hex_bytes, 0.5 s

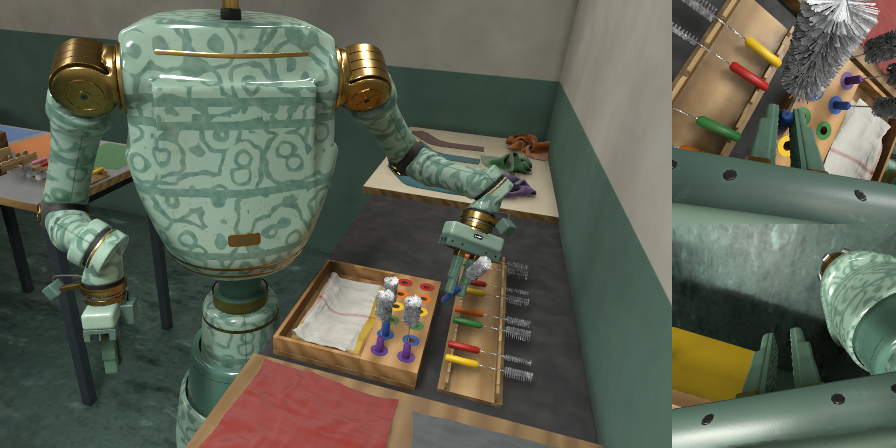R -352 600 671, 2 99 -13, -18 13 97, 15. L 257 520 820, -29 83 -47, -95 -32 1, 13. Base. Camera 646, 2 43 90, 100 -5 0

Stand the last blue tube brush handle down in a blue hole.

800800800800800800DD48A49A18EF76FA0AB84EAE800800800
